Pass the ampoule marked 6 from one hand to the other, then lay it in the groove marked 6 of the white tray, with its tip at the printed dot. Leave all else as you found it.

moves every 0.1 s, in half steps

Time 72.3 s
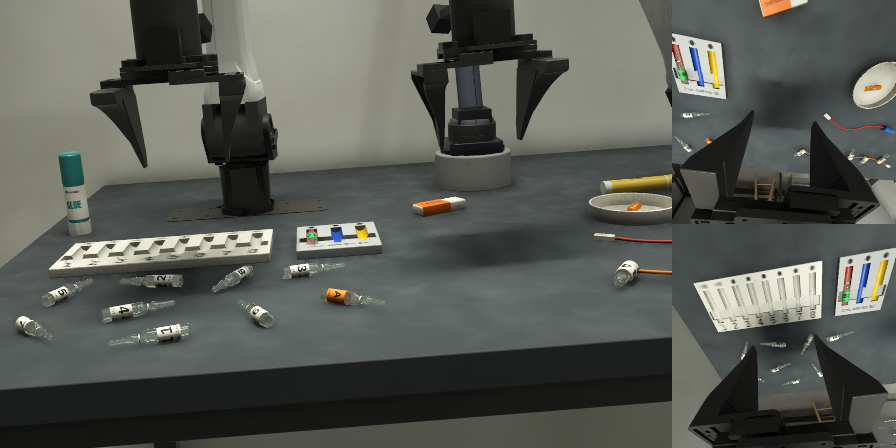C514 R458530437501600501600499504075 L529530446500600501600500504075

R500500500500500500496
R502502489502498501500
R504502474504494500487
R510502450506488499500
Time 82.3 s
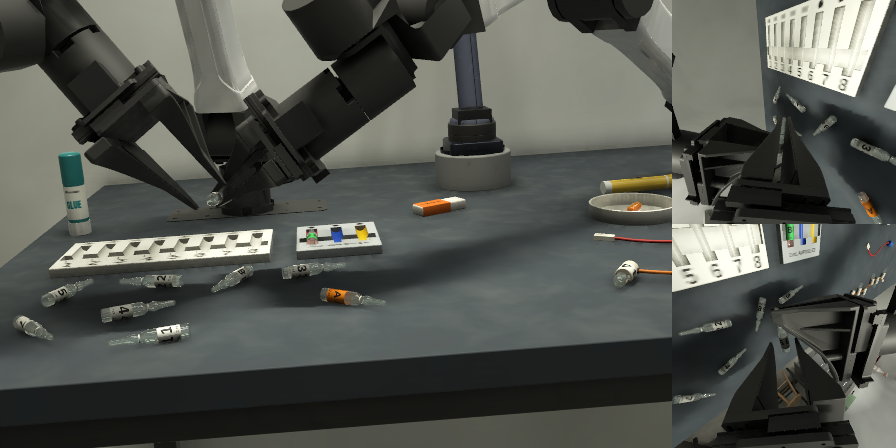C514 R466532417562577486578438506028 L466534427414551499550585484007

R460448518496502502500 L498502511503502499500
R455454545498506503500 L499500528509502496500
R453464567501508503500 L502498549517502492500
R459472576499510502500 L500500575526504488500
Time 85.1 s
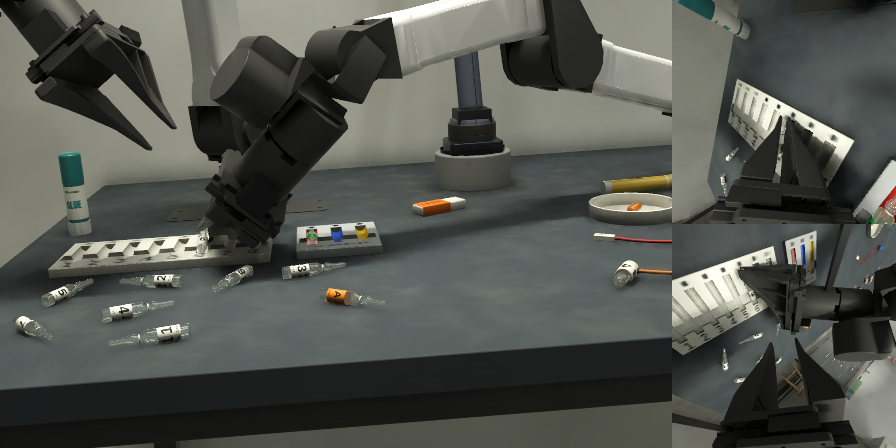C514 R454522436560577479578438497028 L457548454428566522569570517007

L503516495
hold
hold
L506512494502502501500
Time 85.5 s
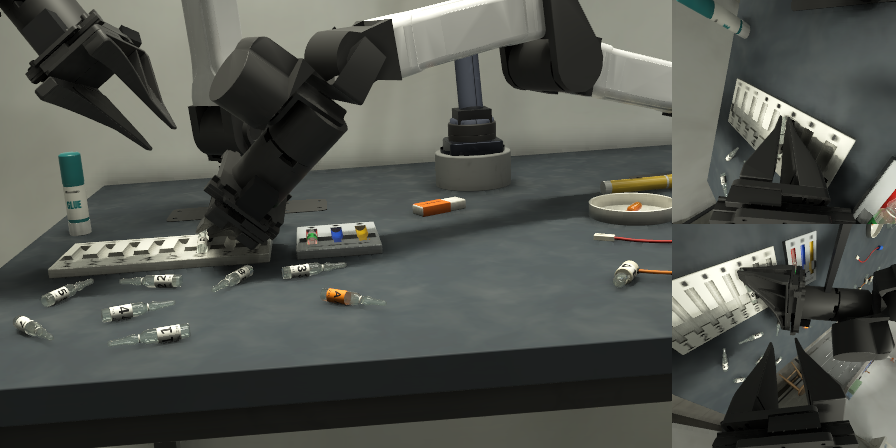C514 R454522436560577479578438497028 L457548453428566522569570517007

L507512493503502502500
L509514494503502502500
L510512492502502501500
L511512490
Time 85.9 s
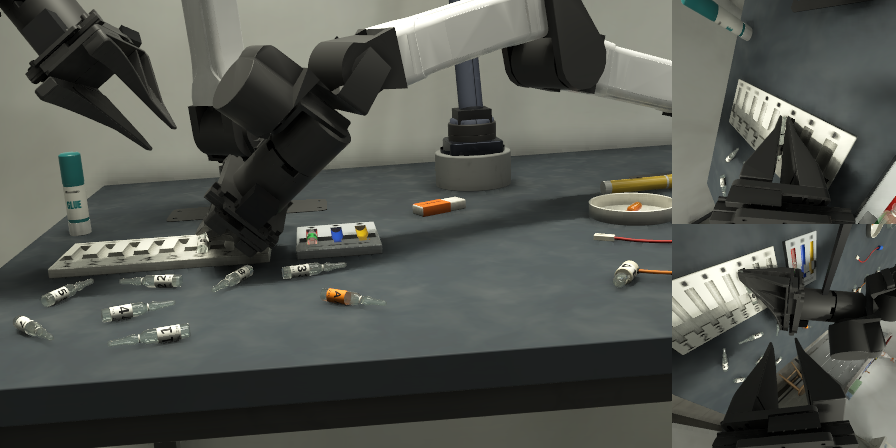C514 R454522436560577479578438497028 L457548453426562525567573517007

L509510489501500498500
hold
hold
hold
L506508494501500498504
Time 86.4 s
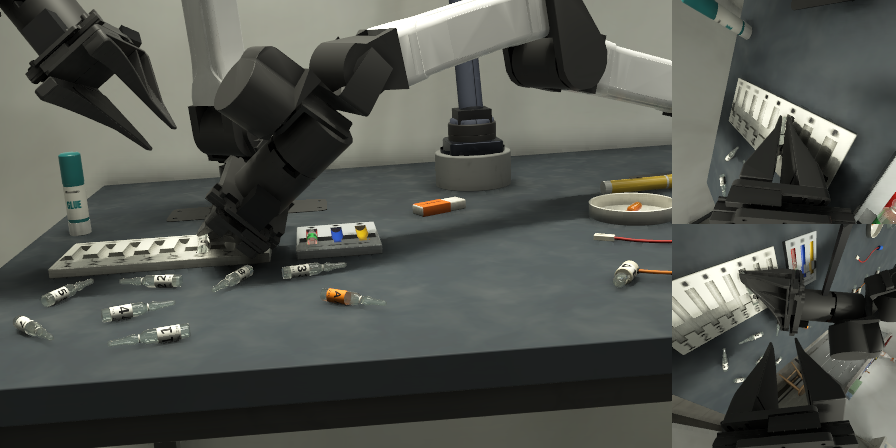C514 R454522436560577479578438497028 L457548452426562525567573517007

L505506496
hold
hold
hold
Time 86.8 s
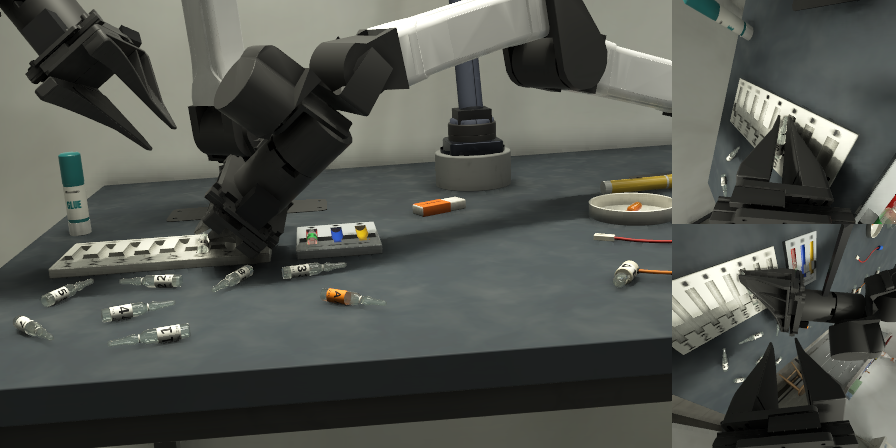C514 R454522436560577479578438497028 L457548452425562525566573517011

L508506495
L508494498
L510480499
L514470500
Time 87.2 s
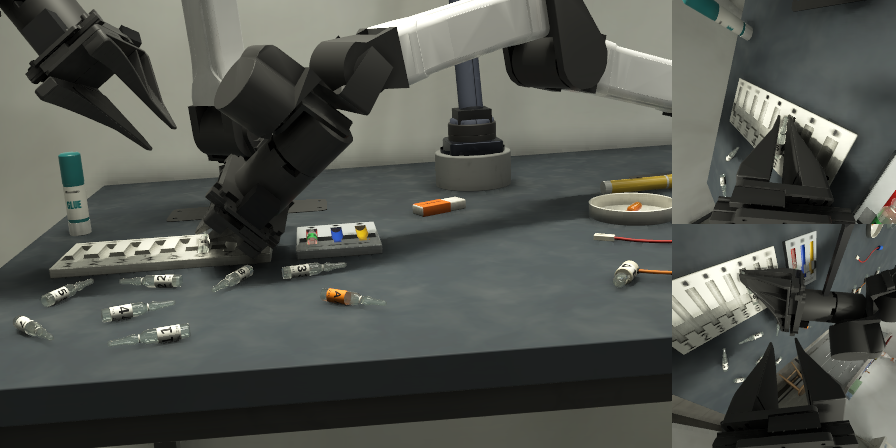C514 R454522436560577479578438497028 L458548452426562525567572517011

L521458501501500498508
L529434499498500503500
L538420500496502507505
L542418501
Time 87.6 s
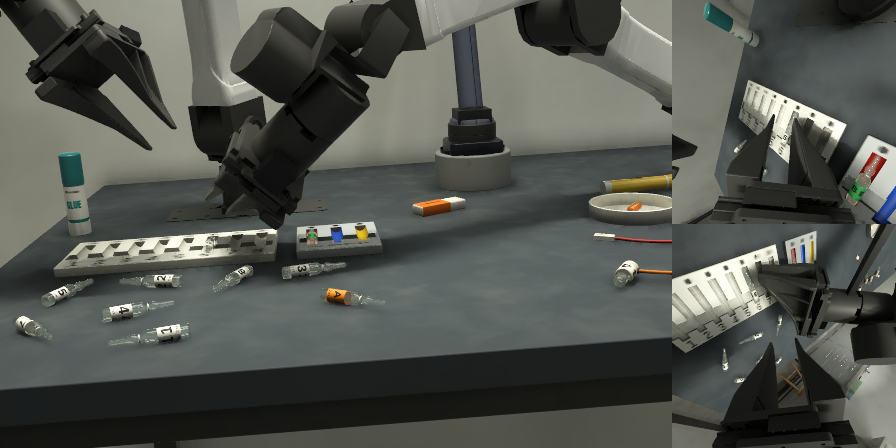C514 R454522436560577479578438497028 L463539453426562525567572517024

L546426503497502508503
L542442505
L533456504
L522466502
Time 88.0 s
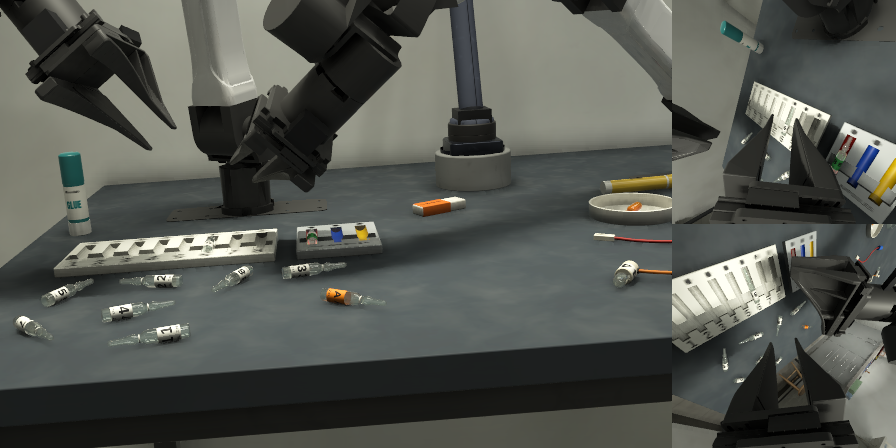C514 R454522436560577479578438497028 L470532454426562525567573517027

L516470501
L509472501497502505500
hold
hold
